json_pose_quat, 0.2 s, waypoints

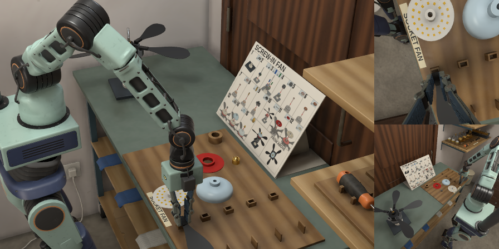R 266 -396 55, 0 0 -100, 99 -10 0, 15. Base. Camera -299 -1432 1122, 41 73 -54, 87 -49 -1
{"arm": {"position": [0.266, -0.396, 0.055], "rotation": [0.001, -0.743, -0.669, 0.000], "gripper": 0.015}, "base": [0.000, 0.000, 0.000]}

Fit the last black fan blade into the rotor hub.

{"arm": {"position": [0.266, -0.396, 0.072], "rotation": [0.001, -0.743, -0.669, 0.001], "gripper": 0.000}}
